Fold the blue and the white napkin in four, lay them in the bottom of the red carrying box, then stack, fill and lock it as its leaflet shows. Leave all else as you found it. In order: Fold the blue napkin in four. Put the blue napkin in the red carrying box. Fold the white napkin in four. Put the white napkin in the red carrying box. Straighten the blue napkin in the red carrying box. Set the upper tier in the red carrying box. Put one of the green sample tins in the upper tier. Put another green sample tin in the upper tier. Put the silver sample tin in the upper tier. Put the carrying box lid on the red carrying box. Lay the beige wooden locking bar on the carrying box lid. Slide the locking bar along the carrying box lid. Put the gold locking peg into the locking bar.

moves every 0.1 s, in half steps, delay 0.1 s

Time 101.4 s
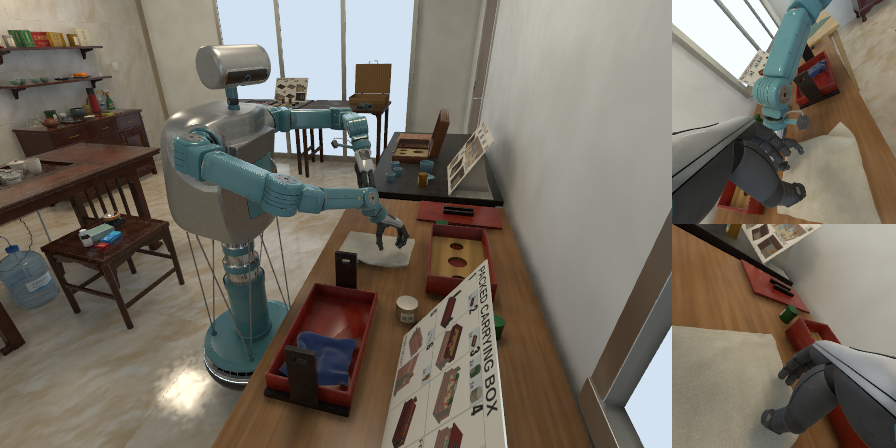C528 R542656504500600499593500537048t515515624i521578625m504578625e464587453 L519617531501600500474500596043t515482625i521424626m504425625e502573625

R478504534500450500500 L418564507499530502500
R475504534500450500500 L427574507499530502500
R476504533500450500500 L431582507501530503500
R477506531500452500500 L434584506502530501500
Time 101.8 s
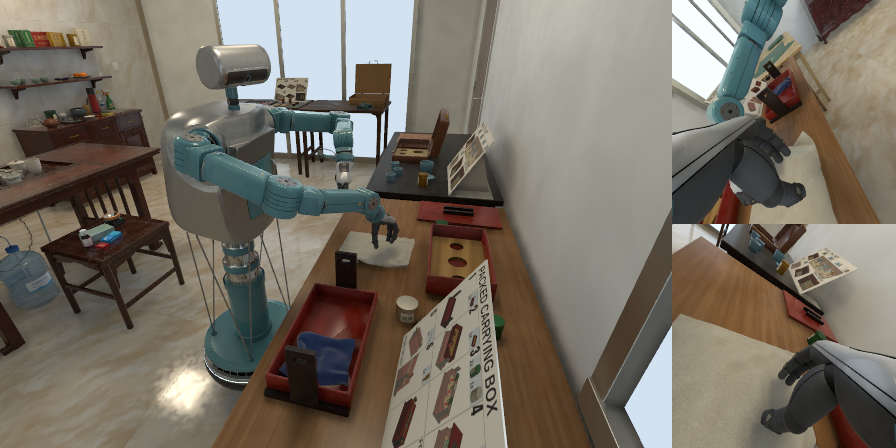C528 R537657511500600500574500568048t515515624i521578625m504578625e464589454 L501629532500600500496500600043t515482625i521424626m504425625e500580629

R476506533500452500500 L436584505500528500500
R477504531500454500500 L441584505500526500500
R481504528500458500500 L443580506500526500500e491538491
R485504524500466500500 L453566505500522500500e494528490
